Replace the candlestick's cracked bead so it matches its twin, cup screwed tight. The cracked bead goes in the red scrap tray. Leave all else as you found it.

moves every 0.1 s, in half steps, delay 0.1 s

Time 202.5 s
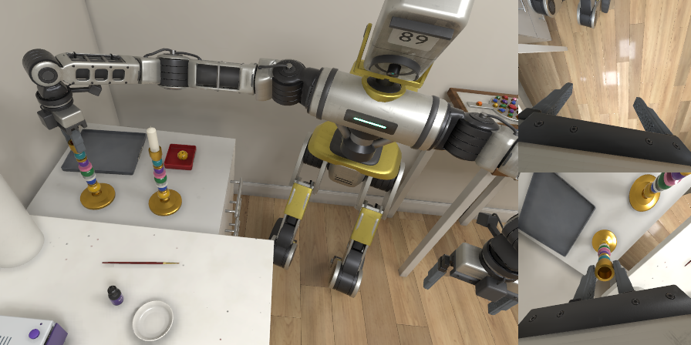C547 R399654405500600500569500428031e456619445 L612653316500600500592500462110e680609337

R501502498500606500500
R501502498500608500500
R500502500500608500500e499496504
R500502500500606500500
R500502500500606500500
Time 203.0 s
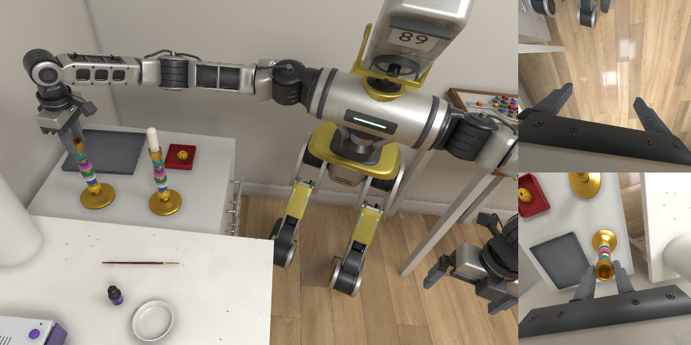C547 R399654405500600499479499402031e456620445 L612653316500600500592500462110e680609337

R501502498500606500500
R501502498500608500500
R501502498500608500500
R501502498500606500500
R500502500500606500500
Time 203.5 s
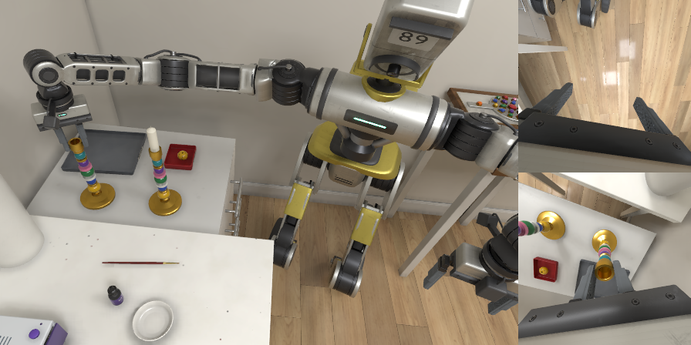C547 R399654405500600500407500463031e456620445 L612653316500600500592500462110e680609337

R500502500500606500500
R501502498500604500500
R501502498500588500500
R501502498500566500500
R500502500500536500500
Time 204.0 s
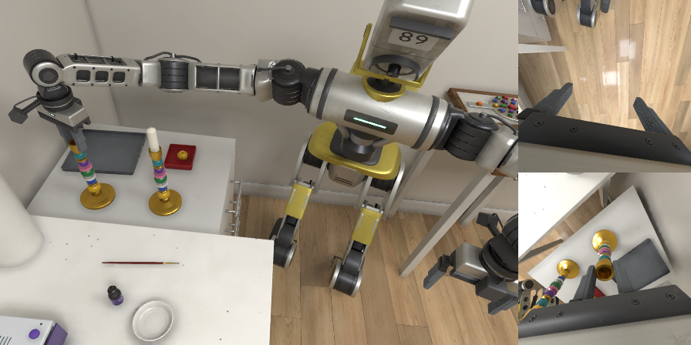C547 R399654405500600500414500551031e456621444 L612653316500600500592500462110e680609337

R500502500500514500500
Re499494504
hold
hold
hold
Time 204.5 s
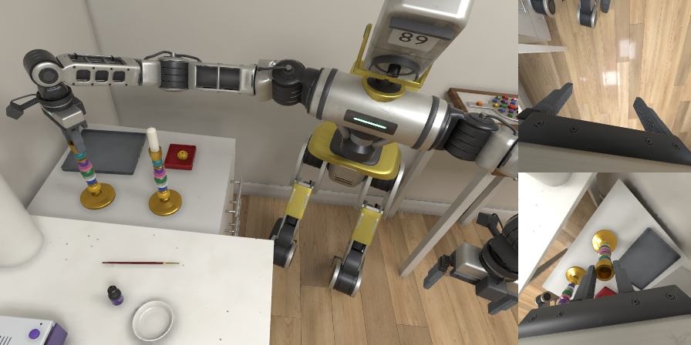C547 R399654405500600500424500565031e456621444 L612653316500600500592500462110e680609337

R501502498500474500511
R501502498500446500500
R498502499500418500500
R499500502500398500500
R500498500500390500500
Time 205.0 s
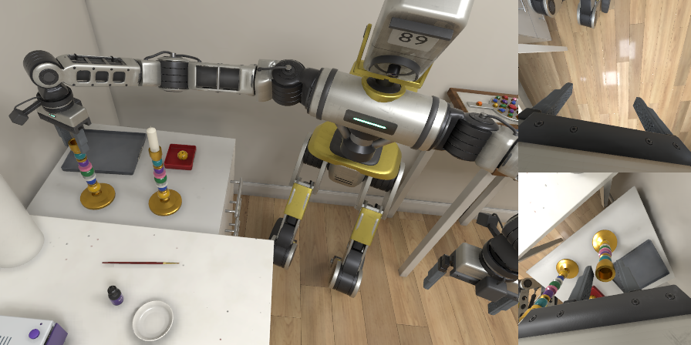C547 R399654405500600500406500535042e456621444 L612653316500600500592500462110e680609337

R500498500500388500500
R500500500500388500500
R500500500500388500500
R500500500500388500500
R500500500500388500500
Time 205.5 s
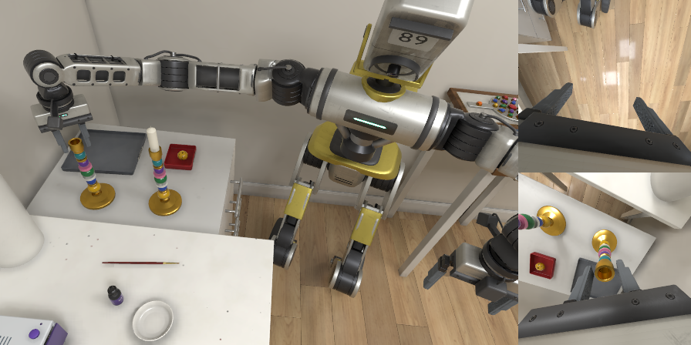C547 R399654405500600500415500447042e456620445 L612653316500600500592500462110e680609337

R500500500500390500500e499492504
R500500500501390498500
R500498500501388498500
R500500500500388500500
R500500500500388500500
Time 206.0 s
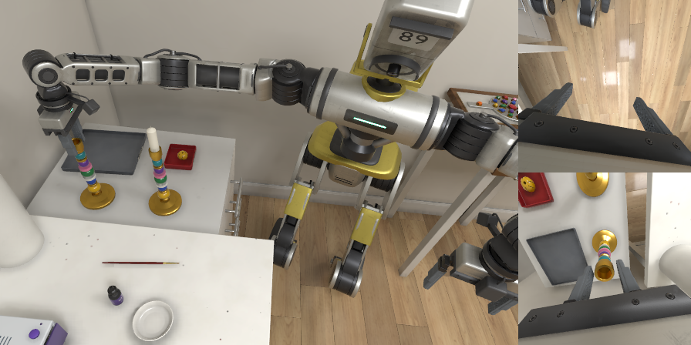C547 R399654405500600500500500400042e456619445 L612653316500600500592500462110e680609337

R500500500500388500500
R500500500500388500500
R500500500500388500500
R500500500500388500500
R500500500500392500500
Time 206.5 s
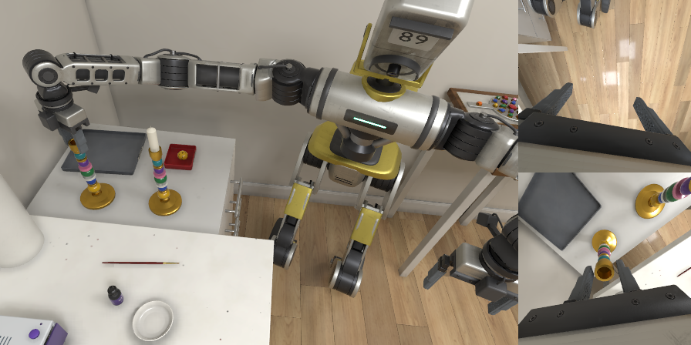C547 R399654405500600500586500448042e456619445 L612653316500600500592500462110e680609337

R500500500500410500500
R500500500500432500500
R500500500500462500500
R500500500500486500500
hold
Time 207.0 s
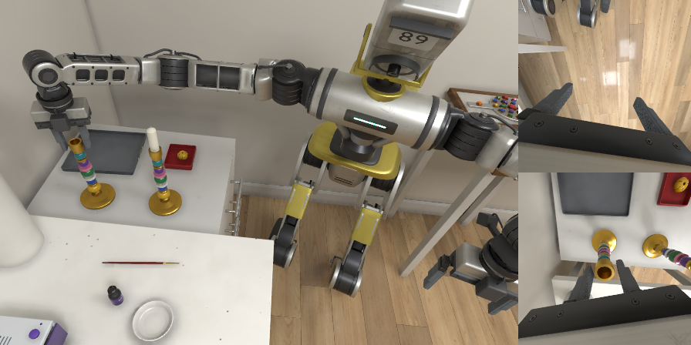C547 R399654405500600500596500527042e456619445 L612653316500600500592500462110e680609337

hold
R500500500500500500478
hold
hold
hold
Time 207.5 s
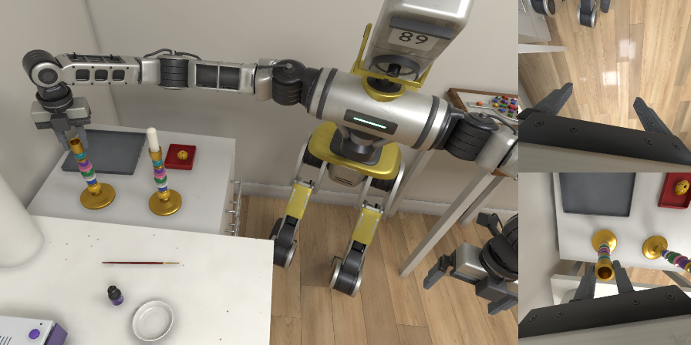C547 R399654405500600500596500528031e456619445 L612653316500600500592500462110e680609337

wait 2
R500500500500524500500
R500502500500552500500e499494504
R500504500500578500500
R500506500500594500500
R500508500500604500500
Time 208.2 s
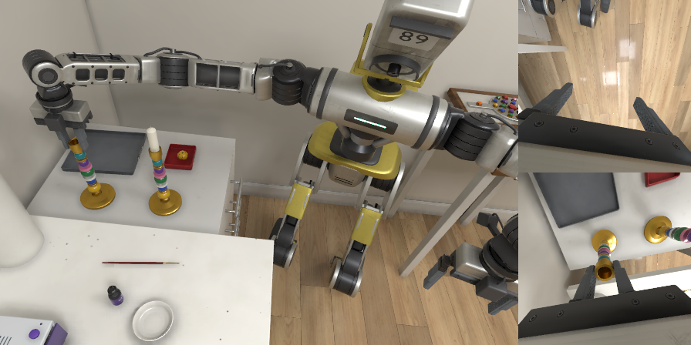C547 R399654405500600500599500486031e456619445 L612653316500600500592500462110e680609337

R498510499500606500500
R500510500500606500500
R500512500500606500500
R500514500500606500500
R500516500501606498500
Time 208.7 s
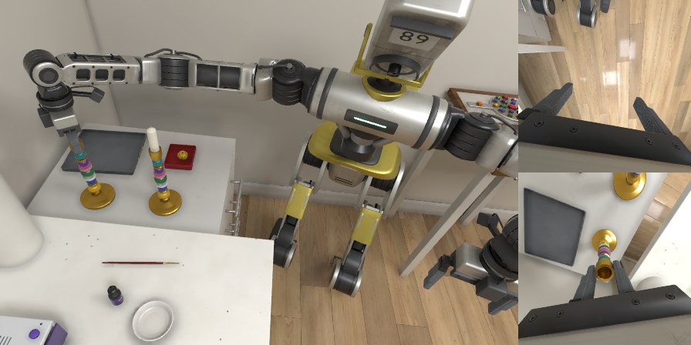C547 R399654405499600499545500411031e456619445 L612653316500600500592500462110e680609337

R500518500501606498500
R500518500501606498500
R500518500501606498500e499500504
R500518500501606498500
R500518500501606498500
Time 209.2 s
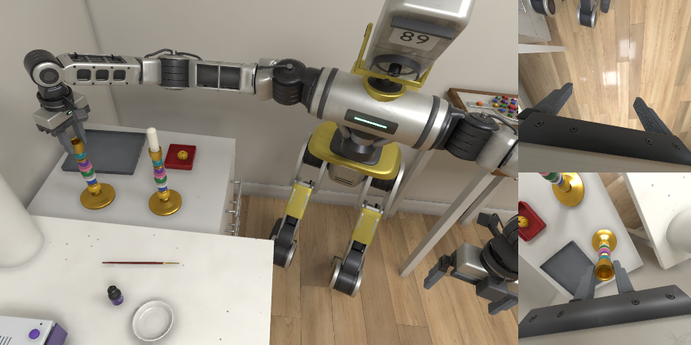C547 R399654405499600500452499412031e456620445 L612653316500600500592500462110e680609337

R500518500501606498500
R500518500500608500500
R498518499500606500500
R498518499500592500500
R497518497500570500500
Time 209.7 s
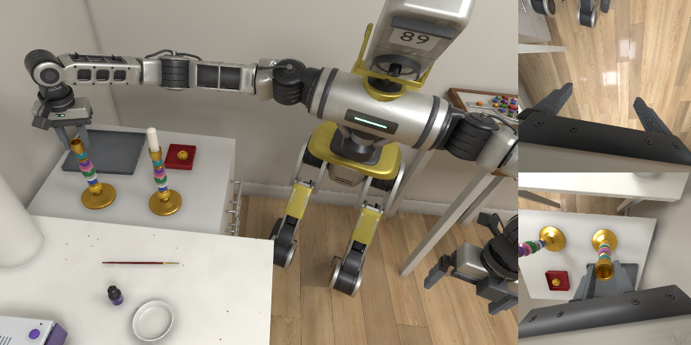C547 R399654406500600500401500486031e456620445 L612653316500600500592500462110e680609337

R496518499502540501500
hold
hold
R496518499500504500529
hold
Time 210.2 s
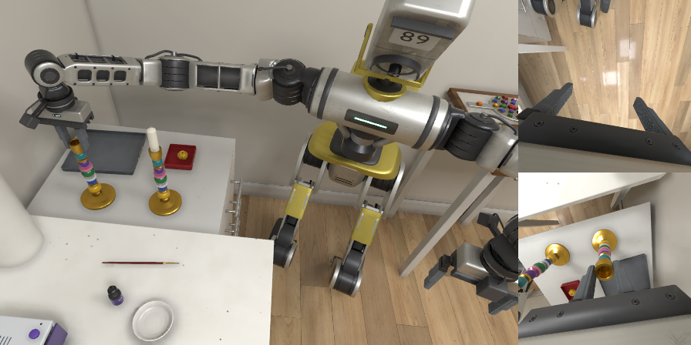C547 R400654406500600500400500509032e456621445 L612653316500600500592500462110e680609337

hold
hold
R499496502
R499488502
R502472501
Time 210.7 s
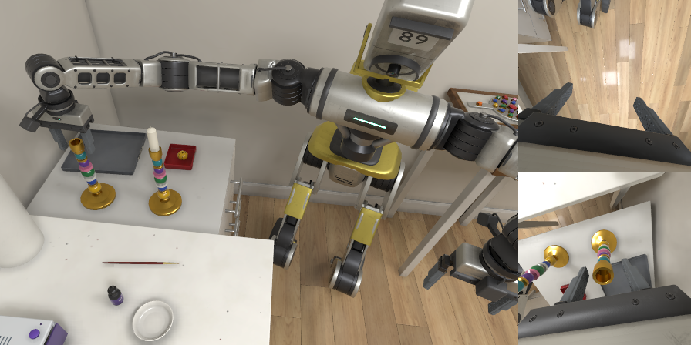C547 R399656405500600500401500510060e456621445 L612653316500600500592500462110e680609337

R506452500499500504500
R512442502500500508500
R525446508497500518500
R541460511494500527500
R552468514492500533500
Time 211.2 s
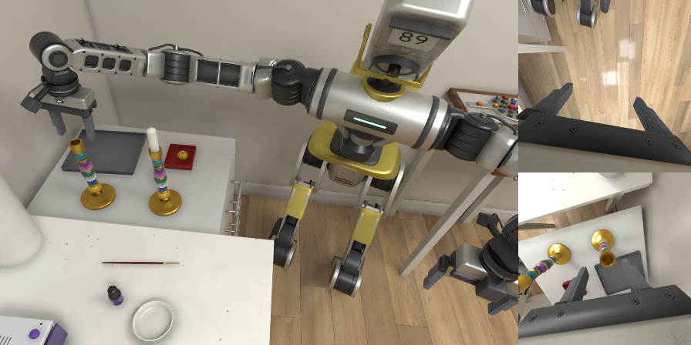C547 R403644406490599498401490511060e457619449 L612653316500600500592500462110e680609337

R557470513492500533500e541446609
R550476509492500525500e538458579
R536486507493500517500e527476548
R518494503
R506498502499500502500
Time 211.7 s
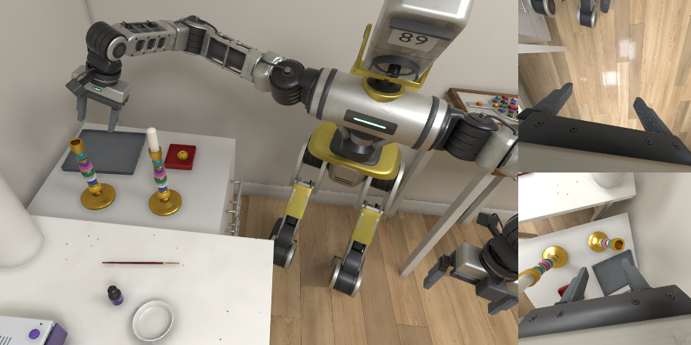C547 R415637409467594492406468512060e465608473 L612653316500600500592500462110e680609337

hold
hold
hold
hold
hold
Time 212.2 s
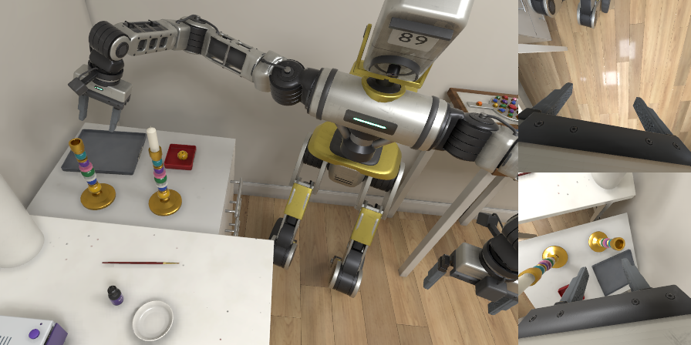C547 R415637409467594492406468512060e466608474 L612653316500600500592500462110e680609337

hold
hold
hold
hold
hold
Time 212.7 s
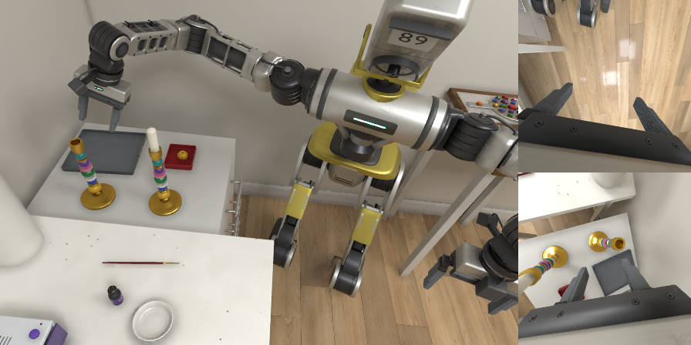C547 R415637409467594492406468512060e466608474 L612653316500600500592500462110e680609337

done
